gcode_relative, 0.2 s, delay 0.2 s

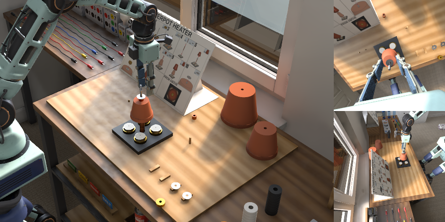R 544 -45 228, 1 0 -100, -21 -98 0, 46. Base. Camera -378 -1082 1217, 55 56 -62, 71 -70 0

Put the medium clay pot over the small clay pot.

G91 G1 X32.0 Y-34.1 Z0.3 A-1.3 B-4.7 C-1.1 S57.4
